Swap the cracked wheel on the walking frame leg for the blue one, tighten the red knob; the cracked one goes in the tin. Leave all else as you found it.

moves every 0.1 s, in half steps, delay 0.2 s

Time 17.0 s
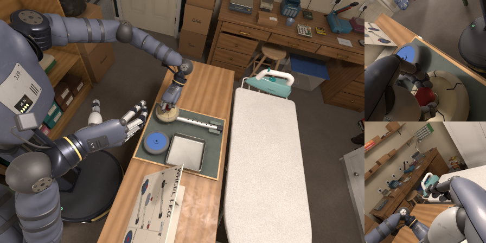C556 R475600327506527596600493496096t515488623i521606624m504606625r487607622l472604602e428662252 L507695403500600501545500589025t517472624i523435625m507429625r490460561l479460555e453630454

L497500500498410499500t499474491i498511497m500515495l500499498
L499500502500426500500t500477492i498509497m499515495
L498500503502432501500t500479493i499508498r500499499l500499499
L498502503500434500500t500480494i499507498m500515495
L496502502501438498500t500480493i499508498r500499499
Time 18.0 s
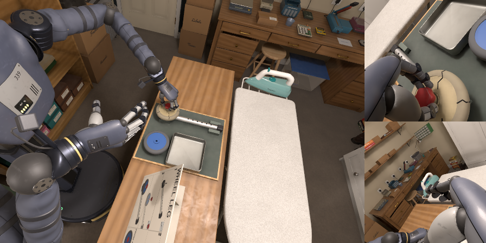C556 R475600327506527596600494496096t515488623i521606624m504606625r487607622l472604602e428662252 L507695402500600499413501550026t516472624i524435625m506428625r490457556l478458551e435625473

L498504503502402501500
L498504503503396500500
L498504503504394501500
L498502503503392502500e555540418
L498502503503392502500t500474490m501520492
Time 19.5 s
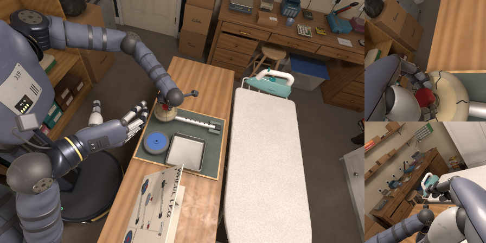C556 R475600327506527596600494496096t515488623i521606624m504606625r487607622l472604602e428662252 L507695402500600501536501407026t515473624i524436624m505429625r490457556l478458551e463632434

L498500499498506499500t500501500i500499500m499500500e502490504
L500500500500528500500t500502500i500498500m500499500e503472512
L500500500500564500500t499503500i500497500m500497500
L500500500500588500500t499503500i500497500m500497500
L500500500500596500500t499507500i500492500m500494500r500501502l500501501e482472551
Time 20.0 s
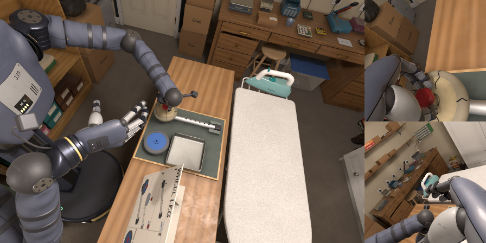C556 R475600327506527596600493496096t515488623i521606624m504606625r487607622l472604602e427662252 L507695402500600500526500403029t516475624i524434625m505427625r490457556l478458551e463629435

L497500500500596500500i500492500m501496500r501504503l500500503
L497500500497594500500m501499500r500501505l500501503
L499500502497594500500t500502501i500497501m501502500r500501504l501502506
L499498502500594500500r500500506
L499498502500596500500l500500503e451478563
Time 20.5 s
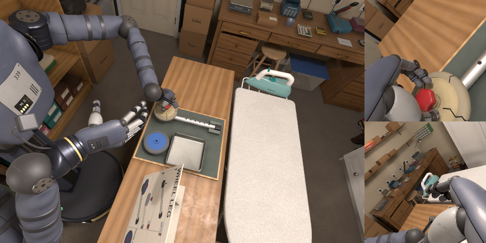C556 R475600327506527596600493496096t515488623i521606624m504606625r487607622l472604602e427662252 L507695402500600500441500419044t515482624i524425625m506422625r490460559l478459553e458622450

L500500500498596499500r500500504l500500502
L502500501498594499500e450476555
L500500503497594500500
L500498503497586500500e473466527
L503498502498570499500
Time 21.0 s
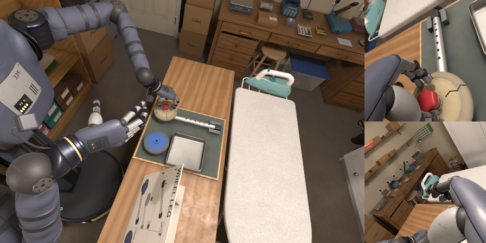C556 R475600327506527596600493496096t515488623i521606624m504606625r487607622l472604602e427662252 L507695402500600501400500498045t515483625i524423626m506423625r490460566l478461559e445616466

L503498502498558499500
L503498502497550500500
L504498501498530499500
hold
L502500501
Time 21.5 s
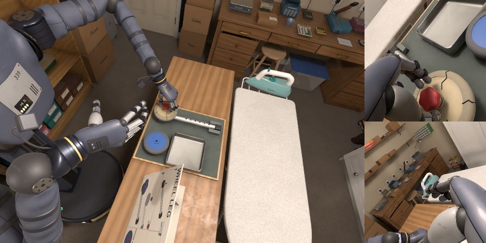C556 R475600327506527596600493496096t515488623i521606624m504606625r487607622l472604602e428662252 L506695402500600500420500561045t515483625i524423626m506424625r490460566l478461559e442607469

hold
L500500500i500505500m500504500
L496500499500498500500i500512500m500512500
L492498501500496500500t501488498i499505499m500504499r500500499l501500500
L493498500500494500500t502470493i498511497m500510497r500500497l501500498
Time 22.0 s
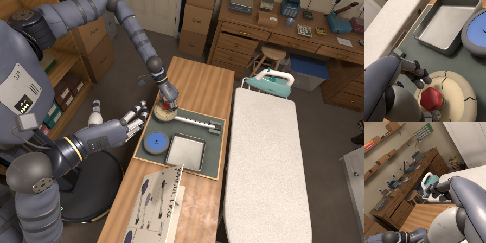C556 R475600327506527596600494496096t515488623i521606624m504606625r487607622l472604602e427662252 L507695402500600500423500564042t515483625i524426626m506426625r490460566l478461559e442607469

L496500499500490500500t504457484i497517494m499515493
L498500499502468501500t505458482i498522493m499518493r500500497l501500497
L501502498500444503500t506459482i498523492m499520492r500500497
L501500498500430500500l501500498
L501500498501416498500m499519492r500500497l500500498
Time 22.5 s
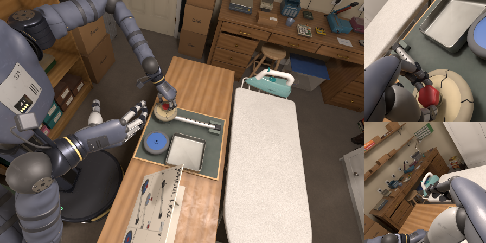C556 R475600327506527596600493496096t515488623i521606624m504606625r487607622l472604602e428662252 L505695402499600500412499548028t513475624i524432625m506432624r490460563l479461556e440609471

L502502497501406498500t507463484i496519493m499517493l500500498
L502500497500404500500t507466487i496517495m500515494r500499497l500500498e549526449
L502500497500404500500t507469489i497515495m500513495r500499497l500499498
L502500497503404500500t507472491i498515496l500499498e556520434
L501500498502404501500t506473491i498514496m500512496r499499498
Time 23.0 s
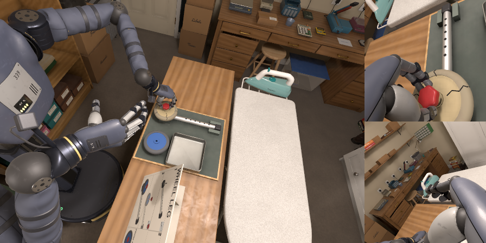C556 R475599327506527596600493496096t515488623i521606624m504606625r487607622l472604602e428662252 L505695402500600499406500467029t513475624i523432625m506432624r490459559l479461553e446618464

L503500500502404501500t506474492m500511496l500499499
L501500498502402501500t505474492r500499499e538528431
L501500498502402501500t505473491r500498499l500499499
L501500498502404501500t505471491i498515496m499512496e525526439
L501500498502404501500t506470489i498516495m499513495e527498443
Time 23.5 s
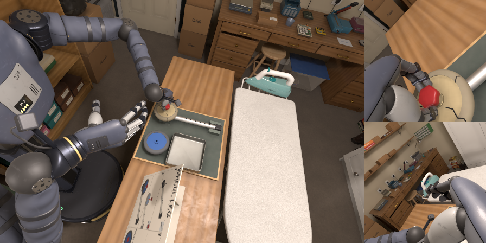C556 R475600327506527596600493496096t515488623i521606624m504606625r487607622l472604602e428662252 L506695402501600499469499405029t514476624i523432625m506432624r490458556l478459551e459625447

L500500500502416501500t506467488i498517494m500515494e527476453
L500500500502452501500i498518494
Lt506466487
hold
hold
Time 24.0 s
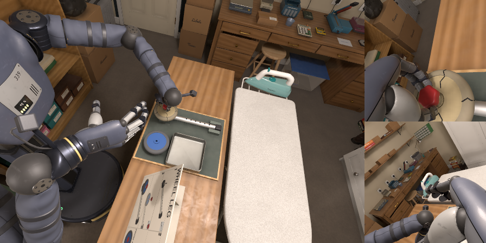C556 R475600327506527596600494496096t515488623i521606624m504606625r487607622l472604602e428662252 L506695402500600501535501406029t514475624i523431625m506432624r490457556l478458551e465625435

L502500501500502500500t504477493i499512497m499510496
L502500501500512500500t501494499i500503499m500502499
L502500501500546500500t500501500i500499500m500499500e497482518
L502500501500580500500t500502500i500498500m501498500
L500500500500594500500t500503500i500497500m500497500
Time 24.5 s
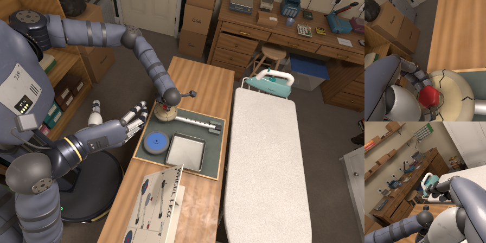C556 R475600327506527596600493496096t515488623i521606624m504606625r487607622l472604602e428662252 L506695402500600500527500404031t515476624i524430625m506431624r490457556l478458551e464625435

L498502499499596502500t500506500i500495500m500495500r500501501l500500501e481470550
L498500499499594502500t500506500i500495500m500493500r500502504l500501504
L497500500500594500500t500504500m500496501l501503504e467470562
L497500500498596499500t500501500r500502506l500501504
L499500502498596499500r500500504l500500502
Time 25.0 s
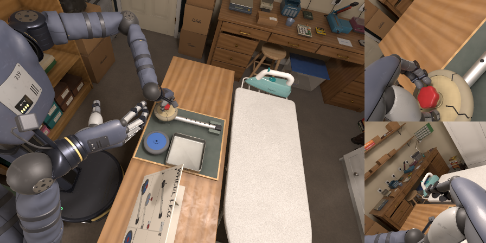C556 R475600327505527596600494496096t515488623i521606624m504606625r487607622l472604602e428662252 L506695402500600500441500419044t515483624i524425625m506424625r490458558l478459553e460618447

L499500502500594500500t500499500r500500504l501500502e451474563
L499500502500594500500r500500502l501500502
L500500500497596500500r500500502
L500498500497594500500r500500502l500500502e463472537
L500498503497578500500
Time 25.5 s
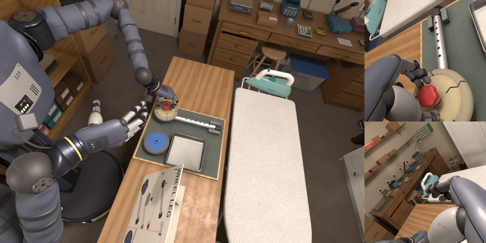C556 R475600327506527596600493496096t515488623i521606624m504606625r487607622l472604602e428662252 L506695402500600501401500489045t515483624i524424625m506423626r490459564l479460557e448611464

L502500501497564500500
L502502501497558500500l500500501e516450482
L504498501498540499500
L506494502
hold
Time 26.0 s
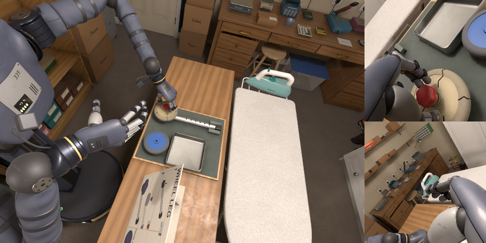C556 R475600327506527596600493496096t515488623i521606624m504606625r487607622l472604602e427662252 L505695402500600500421500561044t515483624i524424625m506423626r490459566l478461559e444601467

hold
L500502500500498500500t500498500i500501500m500502500
L500502500500496500500t500490500i500510500m500511500
L500500500500494500500t500495499i500502500m500503499
L498500499500490500500t502481496i499509499m500509497r500500498l501500498
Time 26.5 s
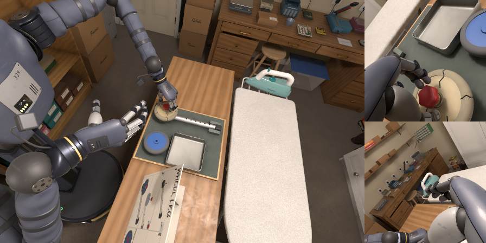C556 R475600327506527596600493496096t515488623i521606624m504606625r487607622l472604602e427662252 L506695402500600500422500563042t515482624i524425625m506425626r490459566l478460559e445598466

L497500498502470501500t503468489i498515496m499514494r500500497
L498500499502446501500t505459482i498521493m499520492l501500497
L502500501500430500500r500500497
L502500501501418498500t506460482i498522493m500522492r500500497l500500498
L501500498501408498500i497522493l500500498e535530466
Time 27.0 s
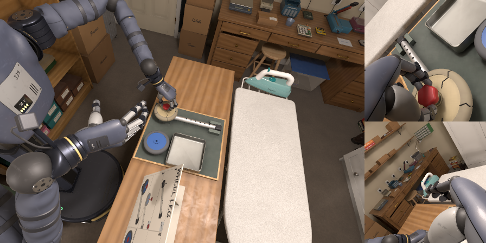C556 R475600327506527596600493496096t515488623i521606624m504606625r487607622l472604602e427662252 L505695402499600500407499537029t514473623i524430625m505430624r490459563l479460557e443606469

L501500498501406498500t506461482r500500497l500499498
L503500500502406501500t506463484i497519494m499519492l500499498e552520442
L503500500502406501500t506466486i497517495m499517493r500499497l500499498
L503500500503406500500t505469488i498516496m500516494l500499498e549520432
L501500498502406501500t505471489i498515496m500515494r500499498l500499498
